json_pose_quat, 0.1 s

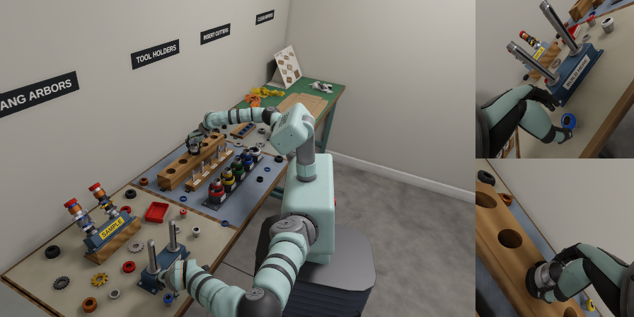R 628 -474 104, 0 0 -100, 100 -9 0, 47, tips 13 10 105, 18 71 106, 3 68 105. L 437 330 71, 0 0 -100, -91 42 0, 43, tips 13 -11 105, 20 -67 105, 5 -67 105. Base. Camera 137 920 1002, 15 -82 -55, -97 -22 6
{"right": {"position": [0.628, -0.474, 0.104], "rotation": [0.001, 0.737, 0.676, 0.000], "gripper": 0.047, "thumb": [0.013, 0.010, 0.105], "index": [0.018, 0.071, 0.106], "middle": [0.003, 0.068, 0.105]}, "left": {"position": [0.437, 0.330, 0.071], "rotation": [0.000, -0.538, 0.843, 0.000], "gripper": 0.043, "thumb": [0.013, -0.011, 0.105], "index": [0.020, -0.067, 0.105], "middle": [0.005, -0.067, 0.105]}, "base": [0.000, 0.000, 0.000]}

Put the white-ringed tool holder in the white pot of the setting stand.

{"right": {"rotation": [0.000, 0.737, 0.676, 0.000], "gripper": 0.039, "thumb": [0.013, 0.014, 0.105], "index": [0.018, 0.067, 0.106], "middle": [0.003, 0.063, 0.105]}, "left": {"position": [0.438, 0.330, 0.071]}}
